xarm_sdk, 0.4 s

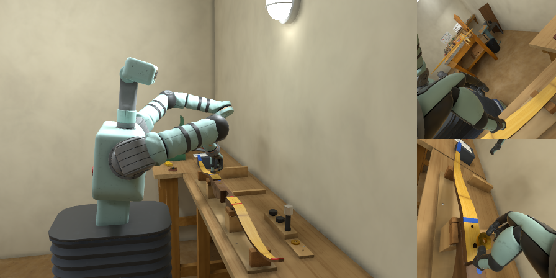R 418 251 132, 0 -1 -100, 71 70 0, 14, tips 14 21 91, 15 57 92, 5 38 54. L 409 476 218, 1 0 -100, 100 -1 1, 58, tips 13 -4 105, 17 -74 105, 3 -75 106. Base. Camera 82 -1309 583, 19 97 -18, 98 -19 -1
right.set_servo_cartesian([418.2, 251.0, 132.2, -179.9, 0.4, 134.8])
right.set_gripper_position(145)
right.move_thumb(13.8, 20.9, 90.6)
right.move_index(14.6, 56.8, 91.6)
right.move_middle(5.3, 37.6, 54.1)
left.set_servo_cartesian([409.5, 475.7, 218.0, 179.4, -0.2, 89.2])
left.set_gripper_position(614)
left.move_thumb(13.0, -3.7, 104.6)
left.move_index(17.2, -74.1, 105.2)
left.move_middle(3.0, -74.9, 105.7)
base.move(0.0, 0.0, 0.0)

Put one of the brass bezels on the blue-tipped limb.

right.set_servo_cartesian([414.7, 249.7, 112.6, -179.8, 0.4, 135.3])
right.set_gripper_position(0)
right.move_thumb(13.6, 23.8, 89.4)
right.move_index(15.3, 52.0, 90.0)
right.move_middle(5.3, 37.6, 54.0)
left.set_servo_cartesian([409.6, 475.3, 218.1, 179.4, -0.3, 89.2])
left.set_gripper_position(616)
left.move_index(17.2, -73.8, 105.1)
left.move_middle(3.0, -75.0, 105.7)
